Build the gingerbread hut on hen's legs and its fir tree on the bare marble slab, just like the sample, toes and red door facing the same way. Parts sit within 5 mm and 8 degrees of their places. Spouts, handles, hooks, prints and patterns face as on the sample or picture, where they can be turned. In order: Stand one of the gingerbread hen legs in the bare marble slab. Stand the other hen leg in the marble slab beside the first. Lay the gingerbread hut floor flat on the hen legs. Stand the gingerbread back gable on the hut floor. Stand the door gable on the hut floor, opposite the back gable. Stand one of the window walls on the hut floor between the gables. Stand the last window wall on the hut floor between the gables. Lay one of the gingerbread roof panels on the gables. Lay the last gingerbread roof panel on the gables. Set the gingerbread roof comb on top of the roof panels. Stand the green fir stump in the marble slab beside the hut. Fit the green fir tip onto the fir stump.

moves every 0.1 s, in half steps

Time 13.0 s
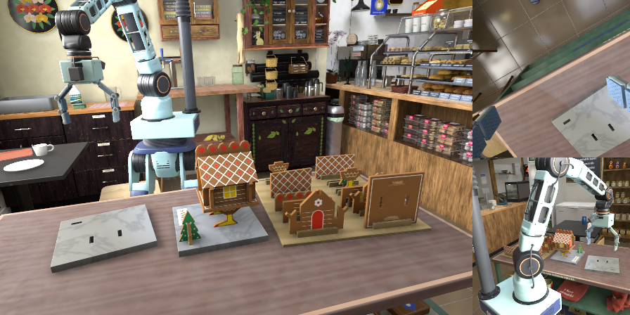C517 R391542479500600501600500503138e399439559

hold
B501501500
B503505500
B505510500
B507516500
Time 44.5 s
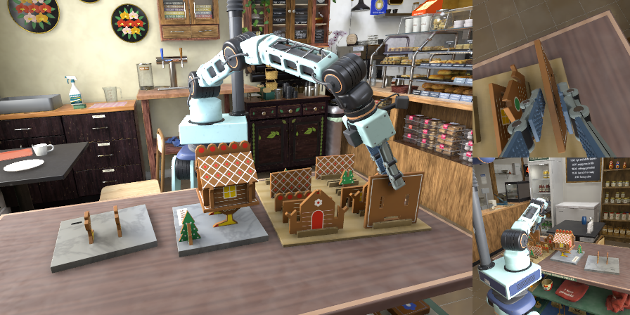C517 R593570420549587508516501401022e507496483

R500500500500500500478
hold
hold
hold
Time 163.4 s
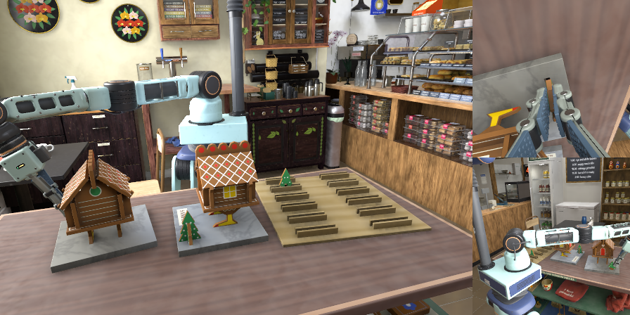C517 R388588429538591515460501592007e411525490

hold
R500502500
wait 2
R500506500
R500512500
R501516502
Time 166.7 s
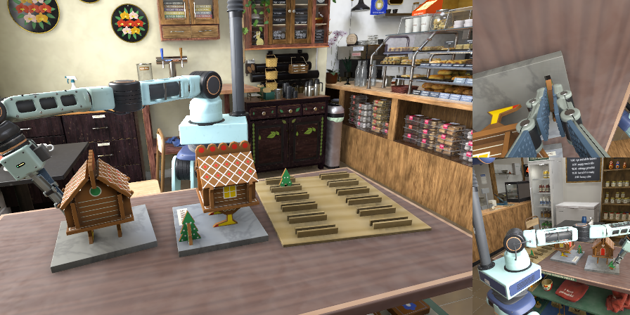C517 R388587429538591516460501592007e416525486

R497500504500500500500
hold
hold
R502500499
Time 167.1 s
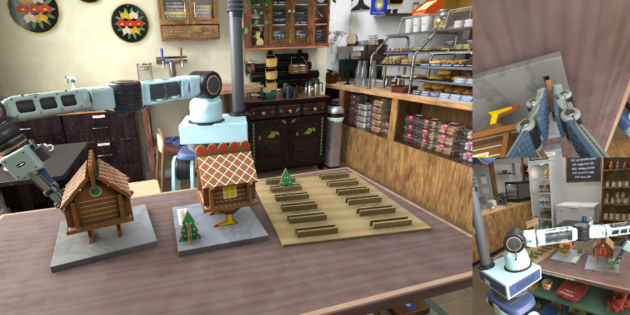C517 R388587429538591516460501592007e417525486

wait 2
Re472498520
Re464498526
Re462498527
Re462498527
Re462498527
Re462498527
Re479498516
Re479498516
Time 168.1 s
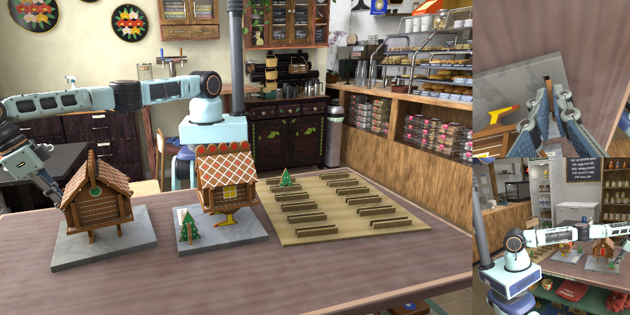C517 R388587429538591516460501592007e417525486

hold
hold
Re485500510
R501500502e485500510
Re485500510
Re485500510
Re485500510
Re485500510
Re485500510
R500500500
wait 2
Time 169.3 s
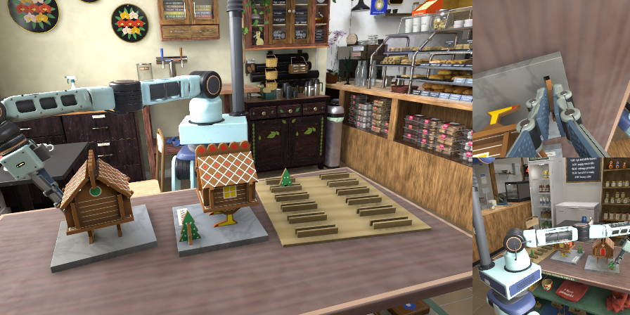C517 R388587429538591516460501592007e417525486

hold
hold
R500498500e481498515
hold
hold
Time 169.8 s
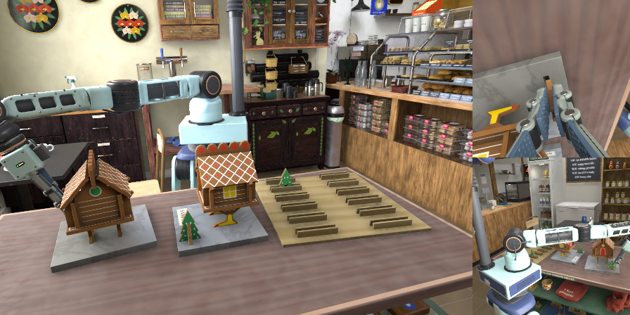C517 R388587429538591516460501592007e415524487

hold
hold
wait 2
R501498502e489498508
Re481498515
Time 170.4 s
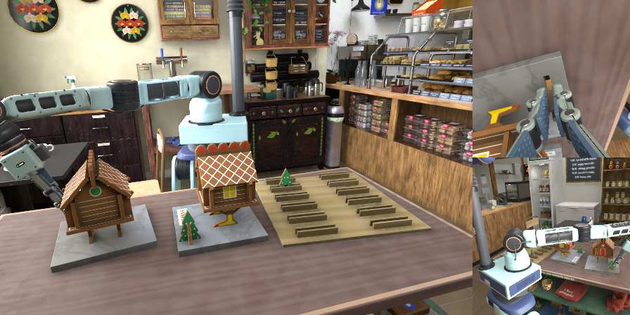C517 R388587429538591516460501592007e414524488

R501498502
R500500500499500498500e496502505
hold
R504500498
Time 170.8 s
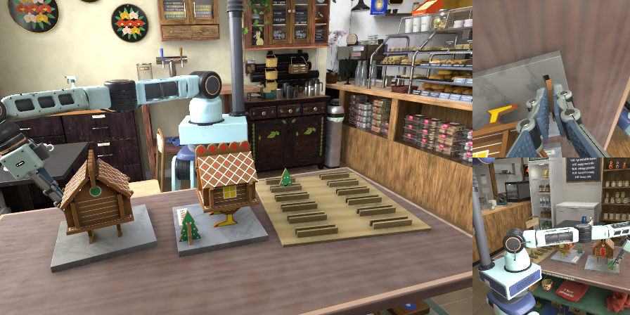C517 R388587429539591516460502592007e412524489

hold
hold
hold
hold
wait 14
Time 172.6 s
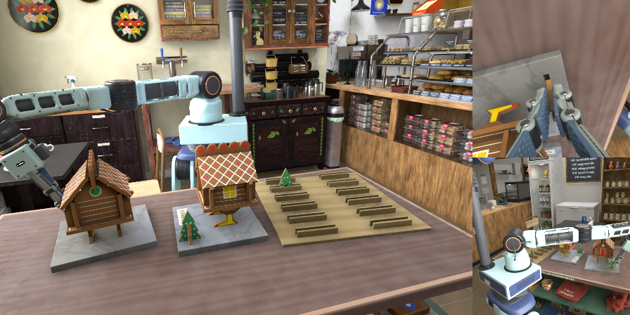C517 R388587429539591516460501592007e412524489

R501502502
R501504502
R500506500
R499508498500500500500
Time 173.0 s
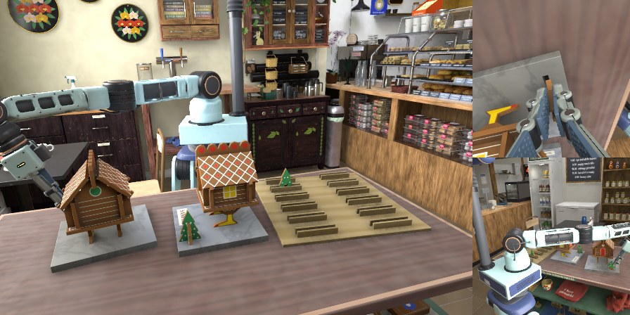C517 R388588429539591516460501592007e410525491

R502510499
R500510500
R498514501
R500518500
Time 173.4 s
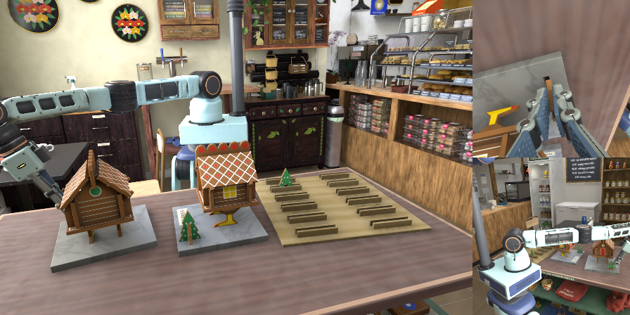C517 R388588429539591515460502592007e411525490

R500502500
hold
hold
hold
hold
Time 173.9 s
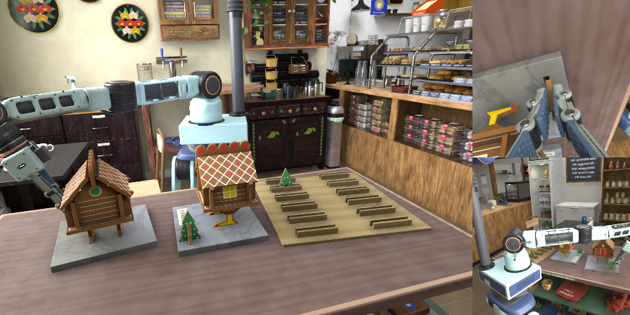C517 R388588429539591516460501592007e411525490

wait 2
R500508500
R500512500
R500518500
R500522500
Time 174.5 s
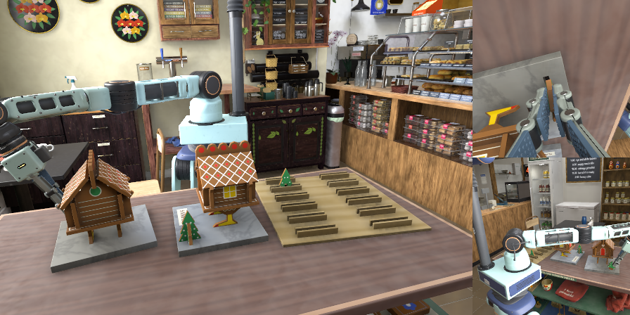C517 R388588429539591515460502592007e411525490

R499502498
hold
hold
hold
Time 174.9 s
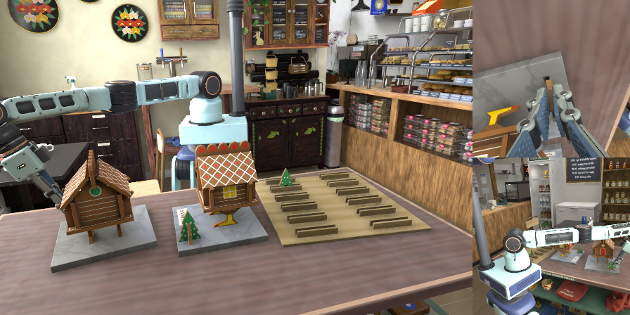C517 R388588429539591516460501592007e412525490

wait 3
R498506501
R498512501
R498516501
R500522500
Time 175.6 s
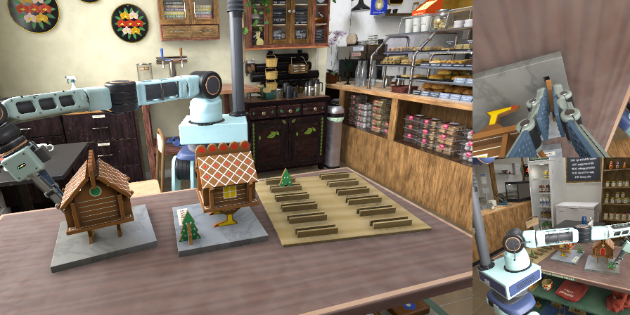C517 R388588429539591515460502592007e412525489

R499502498
hold
hold
R500502500
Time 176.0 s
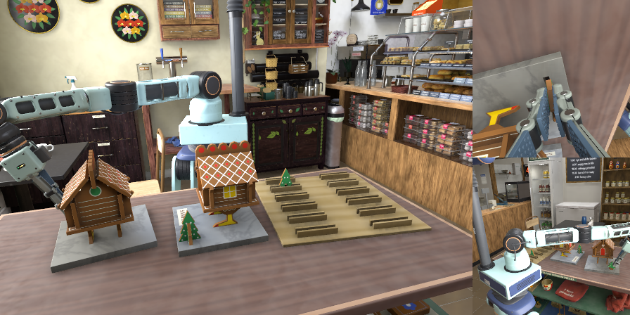C517 R388588429539591516460502592007e412525489

hold
hold
R501500502
R501498502e508500494
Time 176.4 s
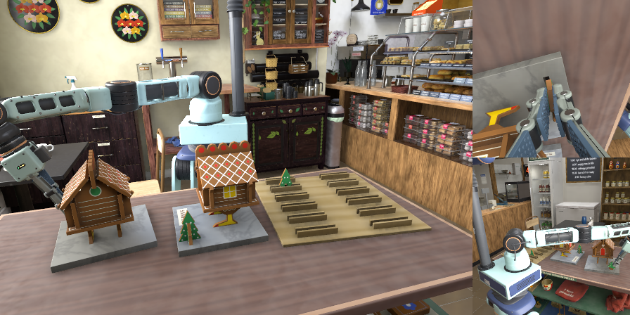C517 R388588429539591516460501592007e412525489

Re513500491
hold
R498498501
hold
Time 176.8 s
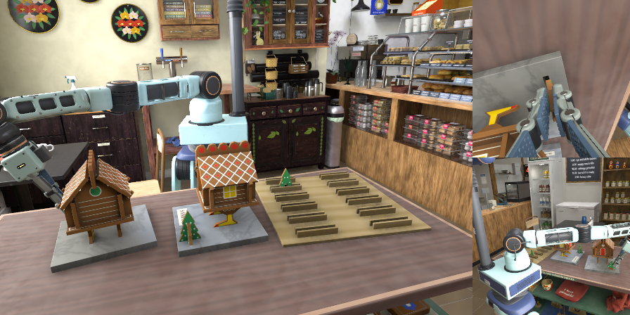C517 R388588429539591516460501591007e414525488

hold
R499498498499500503500e470494525
R499496498498500505500
R500494500497500506500
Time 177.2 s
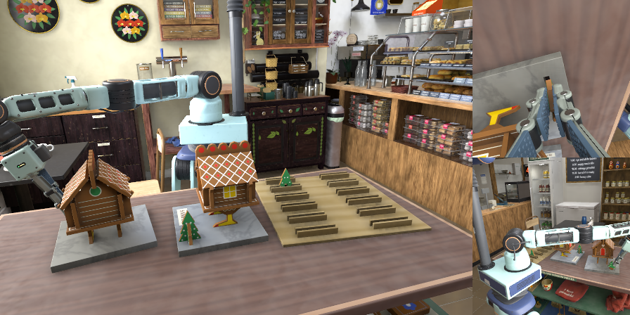C517 R388587429537592516459500591007e408524493

R502494499497500506500
R502496499498500508500
R502496499496500509500
R500496500495500507500
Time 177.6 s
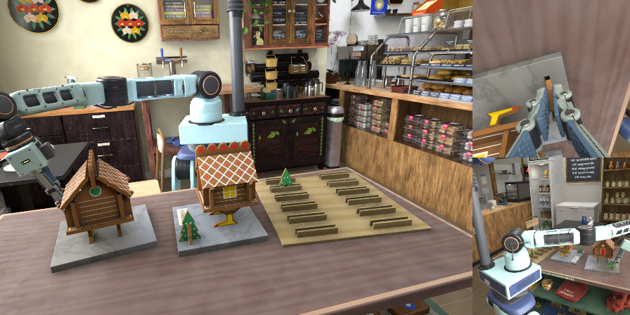C517 R388586429531594514459500591007e401522500

R500496500497500506500
R501498497498500508500
R502498499498500508500
R502498499497500506500
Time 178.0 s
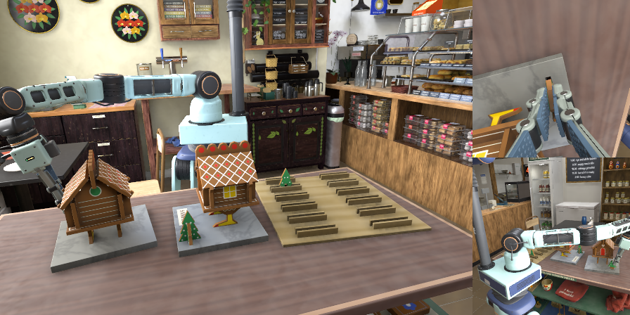C517 R388586428525596511459500591007e397520504

R499500498497500506500
R499500498498500508500
R499498498496500509500
R500498500498500508500
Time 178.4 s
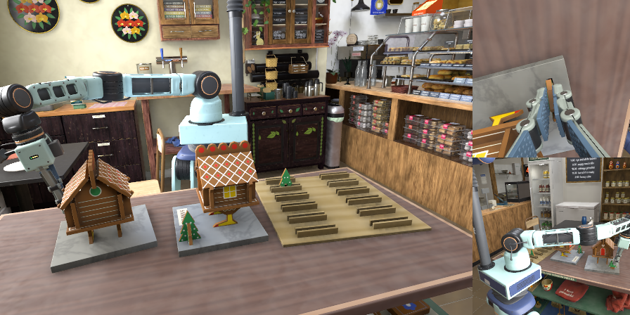C517 R388585428519598509459500591007e395518508

R500500500498500505500
R502500499
hold
hold
